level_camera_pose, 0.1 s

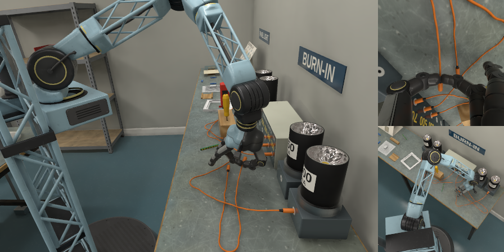R 143 493 697, -1 97 24, -88 -12 45, 0, tips 0 -13 158, 30 102 173, 0 8 161, -30 101 173. Base. Camera 547, -4 43 90, 100 8 0
R536623424499597524412488545000t500500500i500500500m500500500r500500500 B500500500

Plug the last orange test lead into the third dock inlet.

R536623422500597526420485558000t500505497i500496502m500490494r500496502
